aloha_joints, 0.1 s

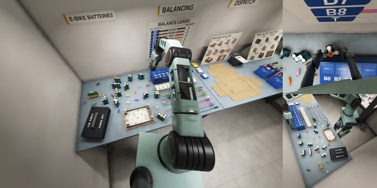R joints -2 72 8 41 0 54 -33, 775 104 110, 21 15 -97, 59 -81 0, 60. Torso joints 449. Base. Camera -8 142 753, 56 6 -83, 10 -99 0
[-0.040, 1.254, 0.141, 0.716, 0.005, 0.951, -0.568, 0.44, 0.449, 0.000, 0.000, 0.000]

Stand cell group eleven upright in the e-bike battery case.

[-0.040, 1.213, 0.141, 0.718, 0.005, 0.989, -0.563, 0.35, 0.449, 0.000, 0.000, 0.000]
